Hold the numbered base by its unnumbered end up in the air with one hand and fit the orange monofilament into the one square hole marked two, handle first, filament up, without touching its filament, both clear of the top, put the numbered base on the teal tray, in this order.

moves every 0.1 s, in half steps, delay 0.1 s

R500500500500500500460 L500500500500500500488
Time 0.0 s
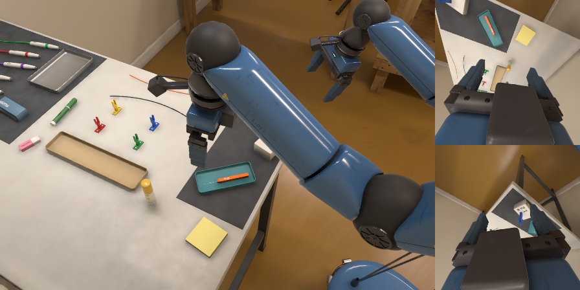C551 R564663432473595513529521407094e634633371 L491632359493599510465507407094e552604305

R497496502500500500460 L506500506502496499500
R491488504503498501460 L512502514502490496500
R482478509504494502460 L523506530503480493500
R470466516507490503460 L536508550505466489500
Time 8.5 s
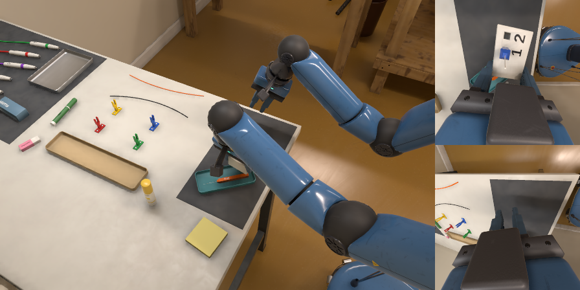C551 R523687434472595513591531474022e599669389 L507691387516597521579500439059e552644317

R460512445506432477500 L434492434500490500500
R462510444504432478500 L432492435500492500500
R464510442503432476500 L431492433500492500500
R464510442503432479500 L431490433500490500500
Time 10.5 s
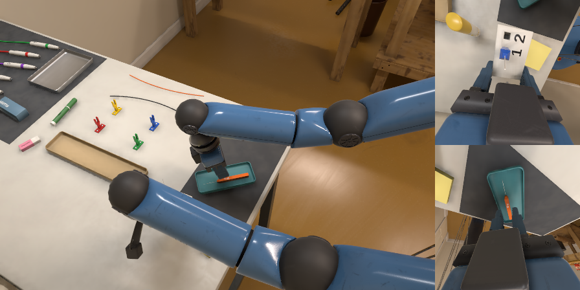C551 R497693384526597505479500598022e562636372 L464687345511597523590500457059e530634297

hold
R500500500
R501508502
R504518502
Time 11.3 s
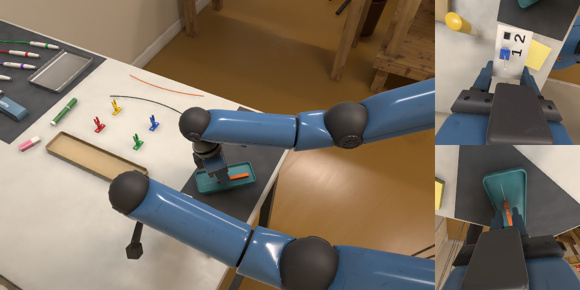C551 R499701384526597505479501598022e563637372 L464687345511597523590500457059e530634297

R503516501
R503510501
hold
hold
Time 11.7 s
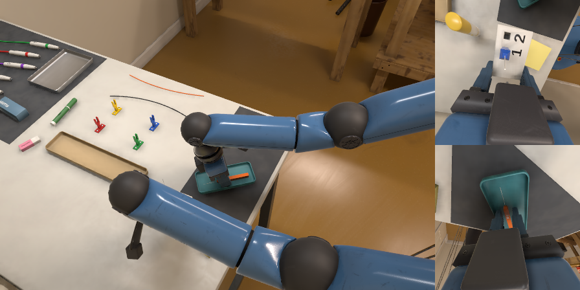C551 R499704384526597505479500598022e563638373 L464687345511597523590500457059e530634297

R500498500501500502478
hold
hold
hold
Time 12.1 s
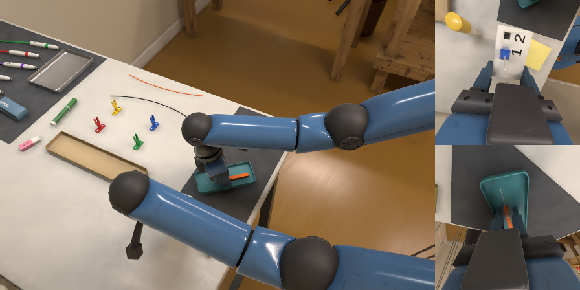C551 R499704384525597505479500598022e563639372 L464687345511597523590500457059e530634297

hold
hold
hold
hold
R502492499 L502496503
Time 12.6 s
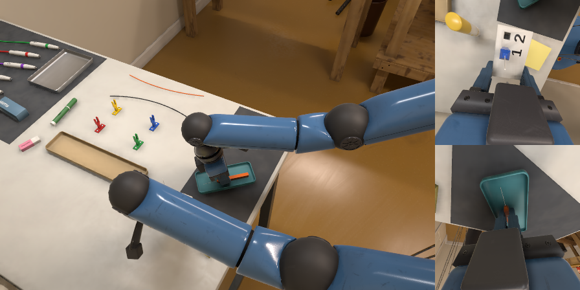C551 R499704384525597505479500598009e563638372 L464687345511597523590500457059e530634297

R502482499 L507496507
R501470497496496501500 L513496513500502500500
R499458498489494502500 L518494517
R495450496478490510500 L523492523
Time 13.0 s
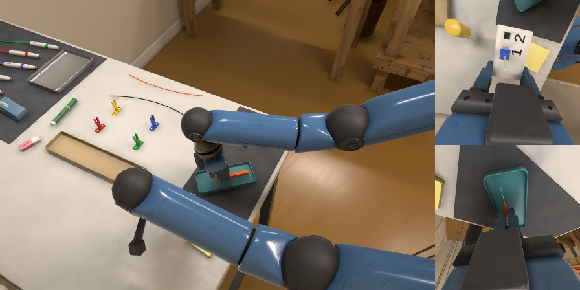C551 R499699384524597503477502597009e564639372 L466686347512597523590500457059e531635298

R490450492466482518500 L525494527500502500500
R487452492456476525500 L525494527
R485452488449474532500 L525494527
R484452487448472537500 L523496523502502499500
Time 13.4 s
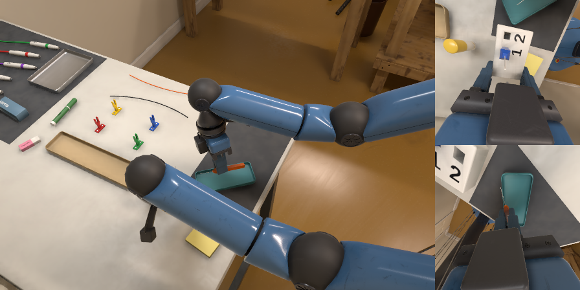C551 R496688382510597479461524589009e567643378 L471685353512597523590500456059e534637301

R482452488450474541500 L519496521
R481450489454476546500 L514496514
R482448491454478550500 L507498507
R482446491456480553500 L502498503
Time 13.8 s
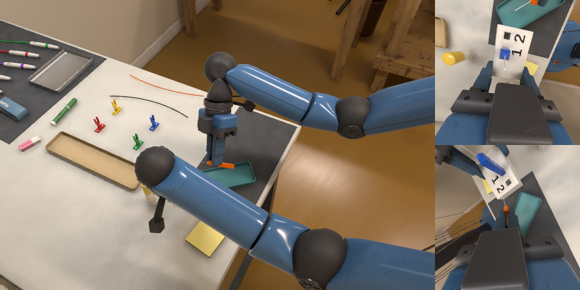C551 R492677380488582445435536567009e572647386 L475685357512597523589500455059e536639303

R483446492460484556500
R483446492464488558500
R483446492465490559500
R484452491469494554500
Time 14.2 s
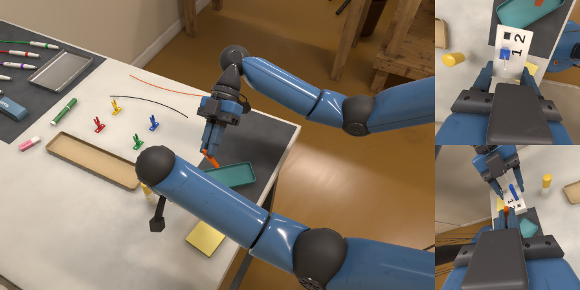C551 R488665378467552421415520549009e578651392 L475685357512597523589500455059e536639303

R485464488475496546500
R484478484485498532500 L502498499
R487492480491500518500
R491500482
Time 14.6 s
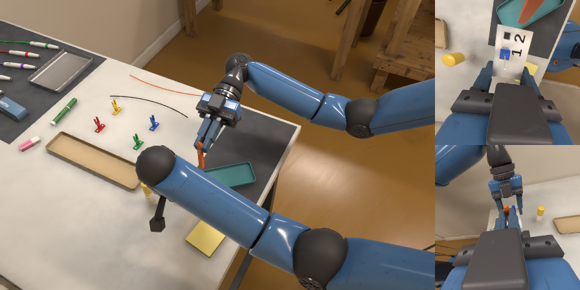C551 R484659375457527414411501545009e581654392 L475685357512597523589500455059e536639303

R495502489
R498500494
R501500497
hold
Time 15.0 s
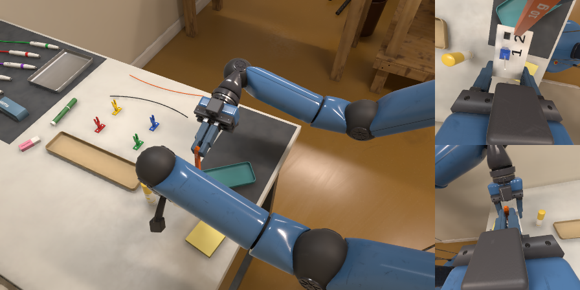C551 R483659373457525414411500545009e581655391 L475685357512597523589500455059e536639303

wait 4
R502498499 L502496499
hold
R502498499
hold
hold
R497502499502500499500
